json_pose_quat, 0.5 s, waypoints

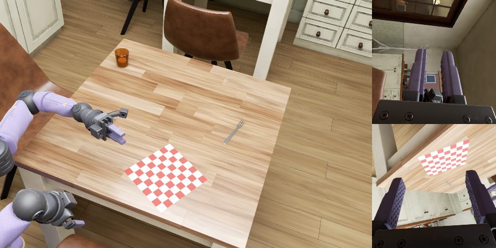R 419 65 210, 8 51 -85, -83 51 22, 68. L 417 325 213, 93 -35 15, -11 11 99, 16. Camera 792 -330 1056, -19 67 -72, 93 35 8
{"right": {"position": [0.419, 0.065, 0.210], "rotation": [0.163, -0.447, 0.852, 0.217], "gripper": 0.068}, "left": {"position": [0.417, 0.325, 0.213], "rotation": [0.636, 0.524, 0.390, 0.411], "gripper": 0.016}}

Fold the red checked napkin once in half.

{"left": {"position": [0.425, 0.279, 0.108], "rotation": [0.396, 0.795, 0.237, 0.395]}}
